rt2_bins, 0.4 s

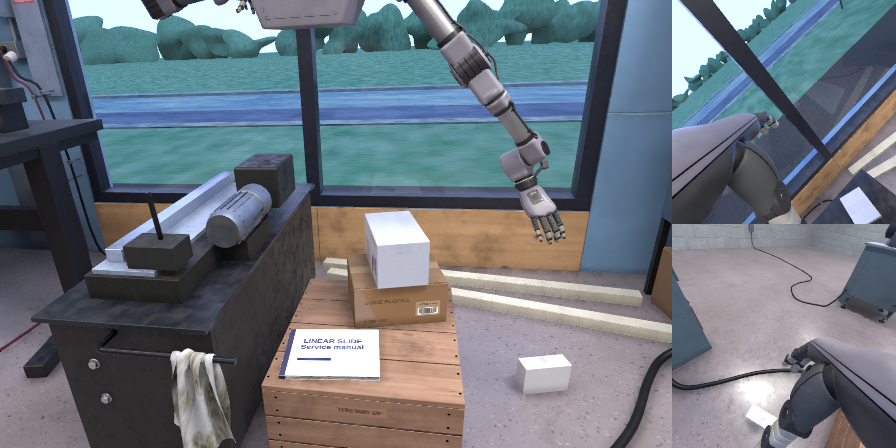R 74 -697 604, 34 -26 -90, -87 -45 -20, 96, tips 15 -11 124, 26 104 125, 5 104 126, -16 105 122, -39 101 104. L 442 411 1265, 0 1 -100, -100 8 0, 96, tips 15 36 108, 29 -128 108, 5 -129 109, -19 -129 105, -44 -120 88. Base. Camera -1304 -468 1143, 88 29 -37, 29 -96 -4

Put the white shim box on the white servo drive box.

0 108 132 125 133 148 136 2 128 128 128 128 128 128 128 128 128 128 128 128 128 128 128 123 127 131 130 130 128 0 128 128 128 128 128 128 128 128 128 128 128 128 128 128 128 128 128 128
